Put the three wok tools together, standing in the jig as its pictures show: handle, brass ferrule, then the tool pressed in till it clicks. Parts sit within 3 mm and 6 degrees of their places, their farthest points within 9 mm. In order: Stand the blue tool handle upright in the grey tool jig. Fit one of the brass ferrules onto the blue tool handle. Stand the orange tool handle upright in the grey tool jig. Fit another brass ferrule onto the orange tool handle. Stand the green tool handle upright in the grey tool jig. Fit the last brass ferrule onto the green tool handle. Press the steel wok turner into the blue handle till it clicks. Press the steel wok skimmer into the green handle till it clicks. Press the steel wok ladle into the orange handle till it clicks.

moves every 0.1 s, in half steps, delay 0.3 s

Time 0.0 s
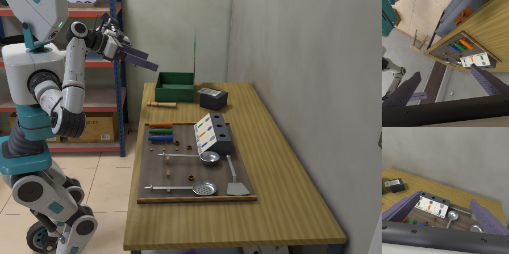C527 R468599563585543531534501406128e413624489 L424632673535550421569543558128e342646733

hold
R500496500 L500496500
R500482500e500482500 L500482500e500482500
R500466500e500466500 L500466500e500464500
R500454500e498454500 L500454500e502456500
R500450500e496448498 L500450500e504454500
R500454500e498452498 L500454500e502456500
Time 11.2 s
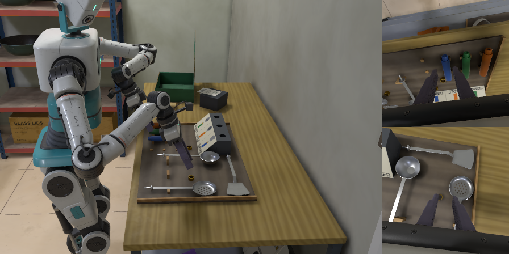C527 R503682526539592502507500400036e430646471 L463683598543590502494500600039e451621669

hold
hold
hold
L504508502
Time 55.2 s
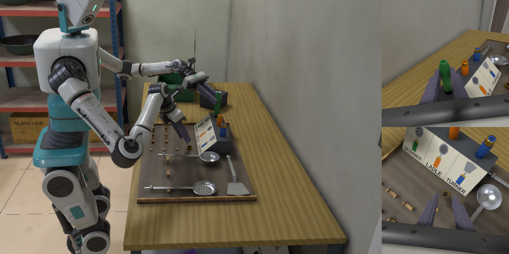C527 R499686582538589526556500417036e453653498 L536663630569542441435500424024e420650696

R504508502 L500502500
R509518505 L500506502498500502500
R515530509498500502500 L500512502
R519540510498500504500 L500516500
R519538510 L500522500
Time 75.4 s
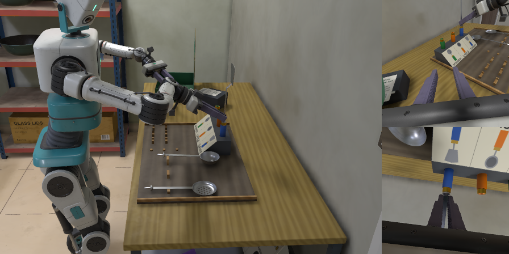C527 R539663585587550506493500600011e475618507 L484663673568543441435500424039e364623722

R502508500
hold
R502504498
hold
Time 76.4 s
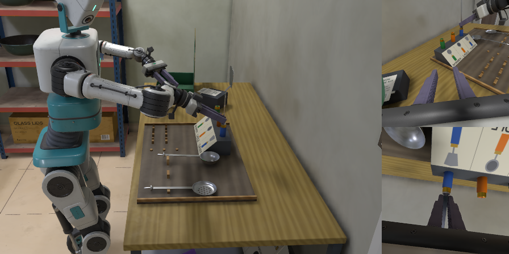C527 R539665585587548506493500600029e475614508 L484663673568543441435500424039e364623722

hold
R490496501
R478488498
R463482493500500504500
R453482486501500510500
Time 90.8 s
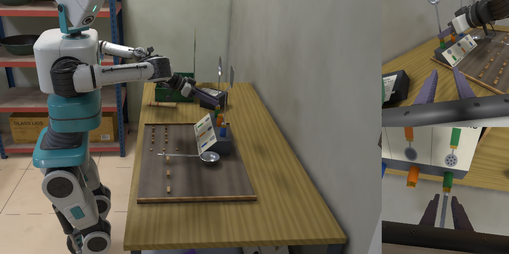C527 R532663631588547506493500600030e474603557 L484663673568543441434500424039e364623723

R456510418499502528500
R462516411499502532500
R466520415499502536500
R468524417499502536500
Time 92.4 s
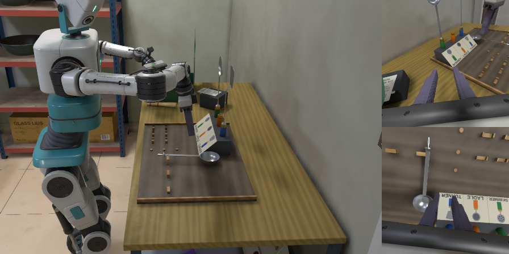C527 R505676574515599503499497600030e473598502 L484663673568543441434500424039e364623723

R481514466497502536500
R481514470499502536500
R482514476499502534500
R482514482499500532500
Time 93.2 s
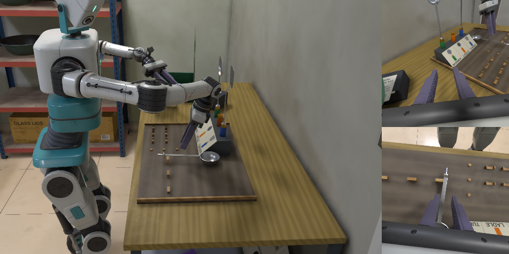C527 R496682560461592503502498600030e474607502 L484663673568543441435500424039e364623723

R498502500
hold
hold
R496508500
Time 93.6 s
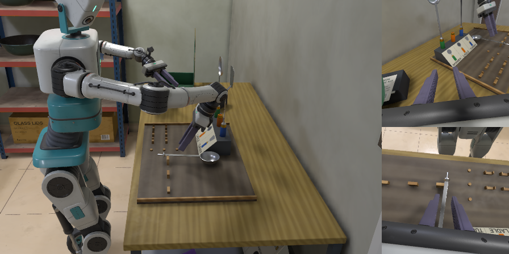C527 R495683560452588502502498600030e475610506 L484663673568543441435500424039e364623723

R490516499498502502500
R480528498
R476538500498500502500
R478538500
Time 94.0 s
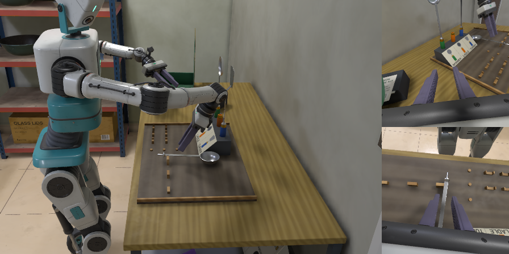C527 R494685560451587502502499600030e475611506 L484663673568543441435500424039e364623723

R482532502
R488522501
R492514501
R496506500
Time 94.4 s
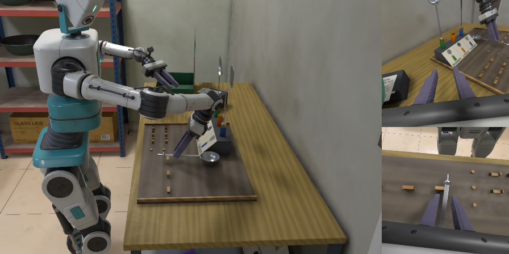C527 R489693560450587501502500600030e474615504 L484663673568543441435500424039e364623723

hold
hold
R500500500500500500470
hold
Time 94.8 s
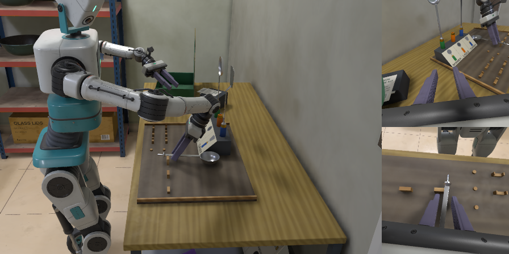C527 R488695560450587501502500600030e474616504 L484663673568543441435500424039e364623723

hold
hold
hold
hold
hold
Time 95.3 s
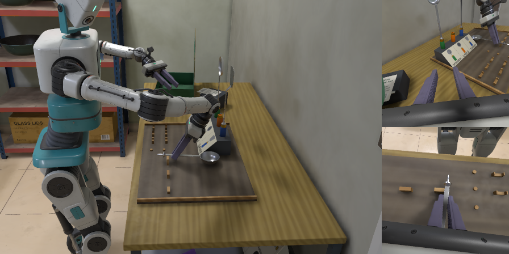C527 R488695560450587501502500600011e474616504 L484663673568543441435500424039e364623723

hold
R500488500
R500474500500500498500
R498454504501500490500
R495440509500500482500e491458471
R494438517499500472500e489450469
R494442525501498466500e489454473
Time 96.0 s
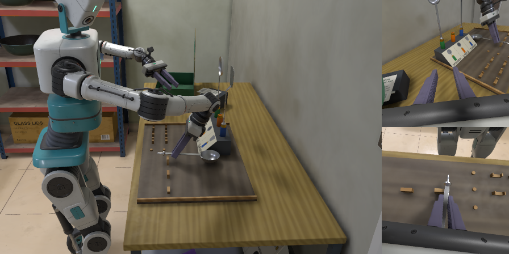C527 R488692560451587501502500600011e474614503 L484663673568543441435499424039e364623723

R497446530501498464500e490456481
R501446534501498464500
R508448539501498464500
R514448545503498464500
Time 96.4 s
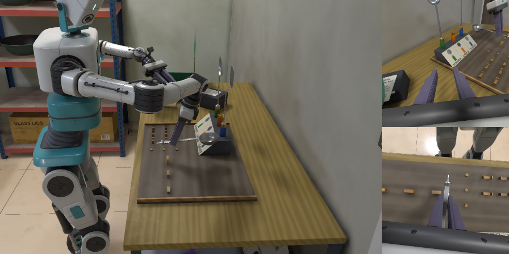C527 R486678564473596501501499600011e471602496 L484663674568543441435500424039e364623722

R523452548503498464500
R533456551500498462500
R541460550500498462500
R547462550502498462500
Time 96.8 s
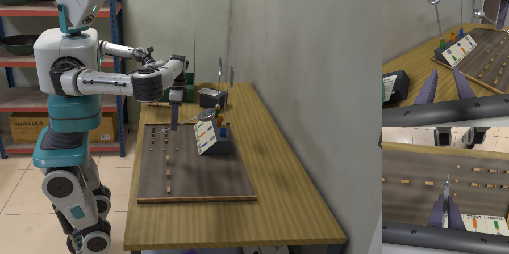C527 R488668572498600502500498600011e471596498 L484663673568543441434500424039e364623723

R555466549502498462500
R561468549500498462500
R565472548500500462500
R569474546500498462500
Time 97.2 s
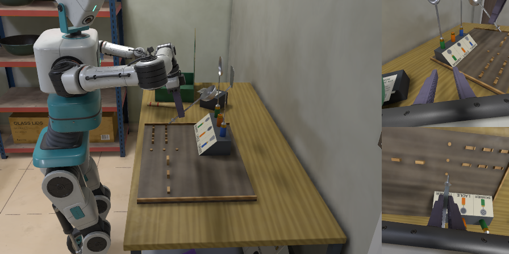C527 R496658583527596503498497600011e474589506 L484663674568543441435499424039e364623723

R572478543502498462500
R572482539502498462500
R572484537500498462500e506498542
R572488535500498462500
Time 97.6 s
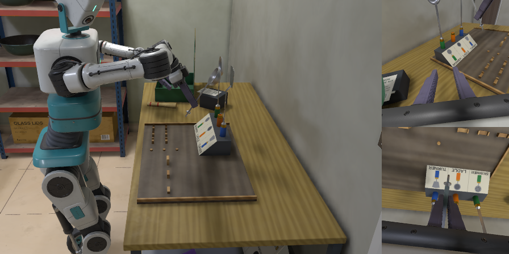C527 R513651595556583504496498600011e476586519 L484663674568543441435500424039e364623723

R567494532502498462500
R559500527501498464500
R544506518500498474500
R527510510500500482500
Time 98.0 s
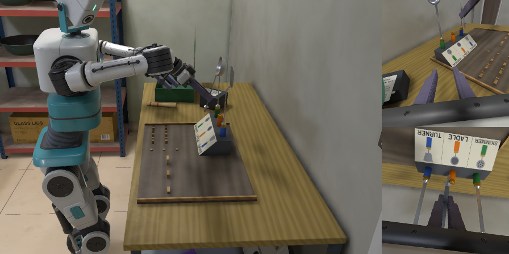C527 R527649603575566506494498600011e477586526 L484663674568543441435500424039e364623722

R512512503501500490500
R504512500
hold
R500502500
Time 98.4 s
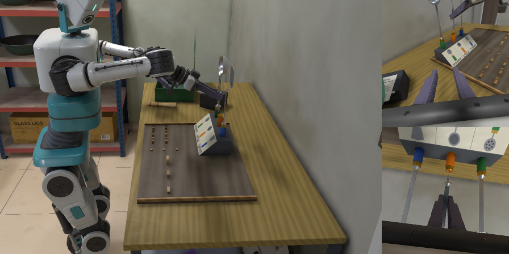C527 R537649607587549507493499600011e478591532 L484663674568543441435500424039e364623722

hold
hold
R502504502498500502500
R506508503496502504500
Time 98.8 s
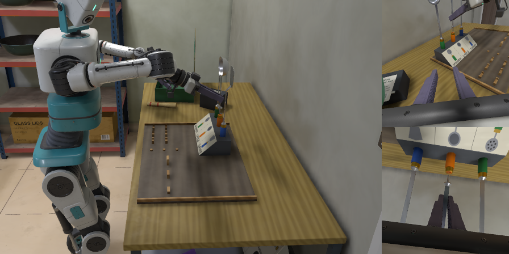C527 R537651608588548507493499600011e478592533 L484663673568543441435500424039e364623722

R506510501
R502512500
R500512500500500500500
R500512500
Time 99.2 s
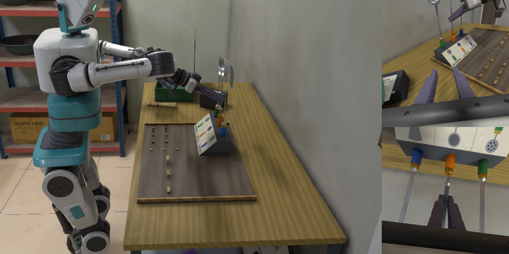C527 R538652608587550505494500600011e478592534 L484663673568543441435499424039e364623722

hold
hold
hold
hold
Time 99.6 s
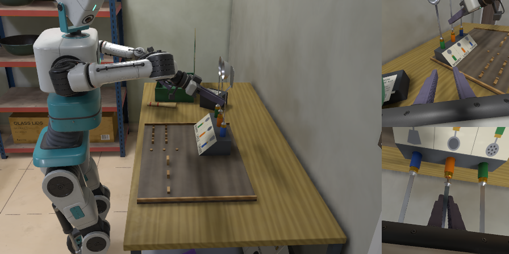C527 R538655608587550505494500600011e478594535 L484663673568543441435499424039e364623722

R500508500
R500518500
R500522500
R500524500500500502500
R500524502500500504500
R498532500
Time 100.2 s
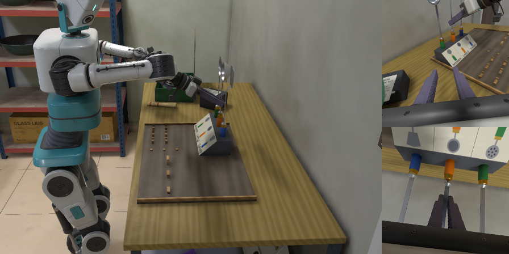C527 R539658608587550505494500600011e479596535 L484663673568543441435500424039e364623722

R498540500499498508500
R498546500499498510500
R498548500
hold
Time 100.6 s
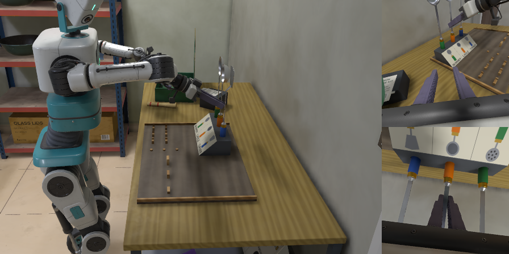C527 R539659608587549505494500600011e479596536 L483663673568543441434500424039e364623722

R496542500
R496538498
R496530498
R496518498501500508500
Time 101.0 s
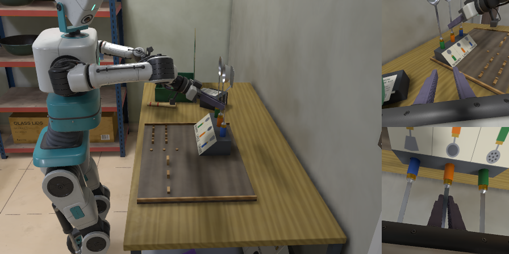C527 R539660608587549505494501600011e479597536 L483663673568542441435500424039e364623722

R496504498500500504500
R496492498500500502500
R498486500
R498482500
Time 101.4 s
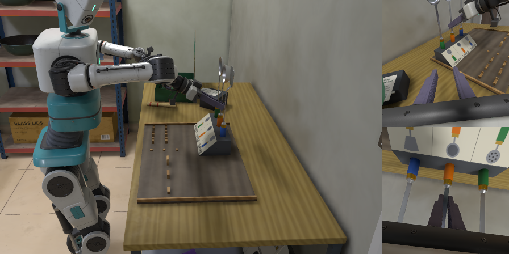C527 R539660608587549505494500600011e479597536 L483663673568543441435500424039e364623722

R496488500
hold
hold
R498504500500498496500
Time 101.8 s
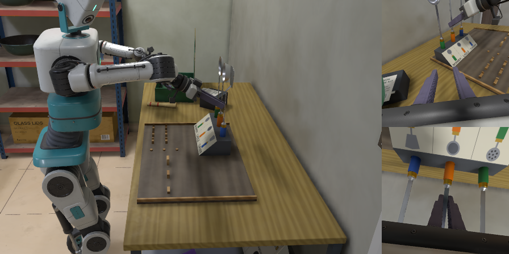C527 R539658608587549505494500600011e479596535 L484663673568543441434499424039e364623722

R498508502499498492500
R502510500
R502512500500500498519
R504508498
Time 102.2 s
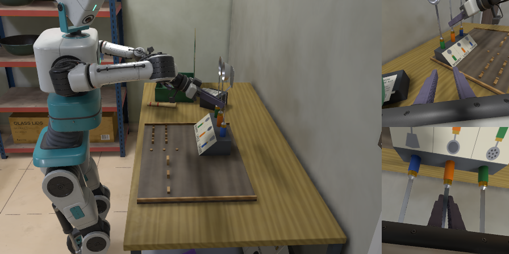C527 R539658608587548506493500600011e479596535 L484663673568543441435499424039e364623722

hold
hold
hold
hold
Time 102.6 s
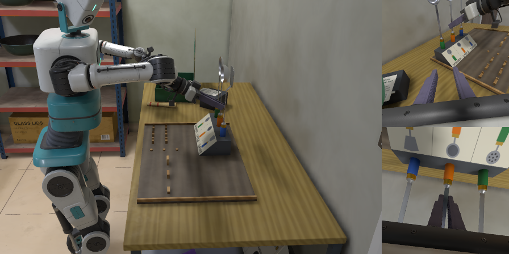C527 R539660608588547506493501600012e479597536 L484663673568543441435500424039e364623722

hold
hold
hold
hold
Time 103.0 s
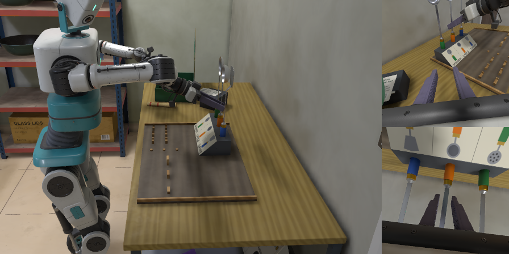C527 R539660608588546506493501600030e479597536 L484663673568543441435500424039e364623722

hold
hold
hold
hold
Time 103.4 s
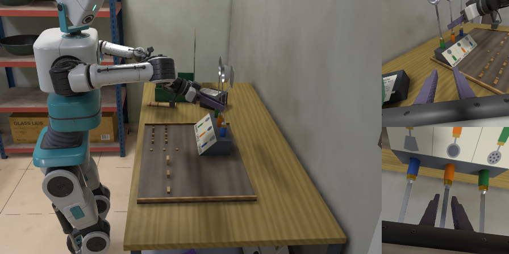C527 R539661608588546506493501600030e479597536 L484663673568543441435500424039e364623722

R492496501
R482492500
R468484497
R457474496
R449464497
R445458497
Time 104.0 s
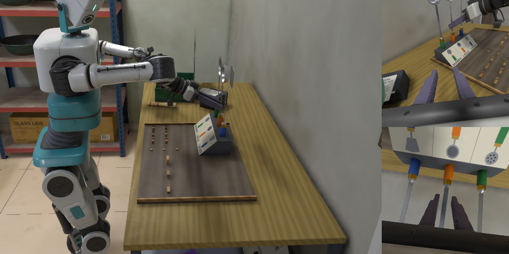C527 R536659608588546506493501600030e479597536 L484663673568543441435499424039e364623722

R454462498
R466470497
R476480498
R486488499
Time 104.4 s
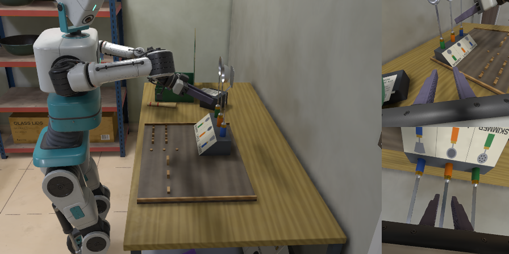C527 R525651607588546506493500600030e478592535 L484663673568543441434499424039e364623722

R494494501
hold
hold
hold
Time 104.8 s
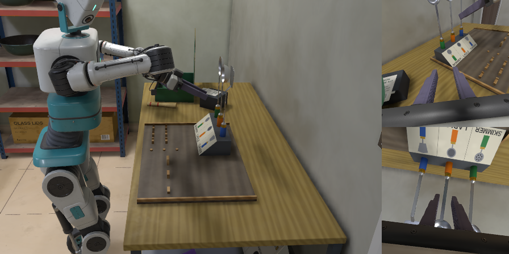C527 R520647607588546506493501600030e477589535 L484663673568543441435500424039e364623722

hold
hold
hold
hold
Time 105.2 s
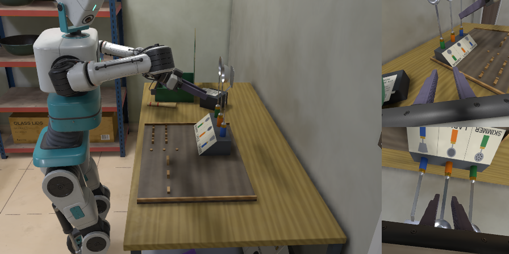C527 R520647607588546506493501600030e477588535 L484663673568543441435500424039e364623722

hold
hold
hold
hold
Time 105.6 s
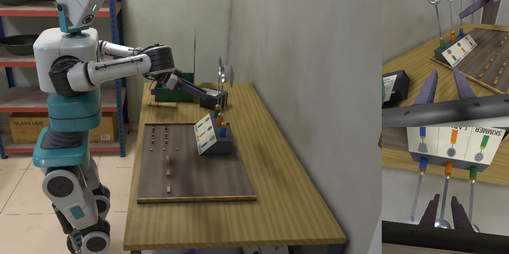C527 R520647607588546506493501600030e477588535 L484663673568543441435500424039e364623722

done
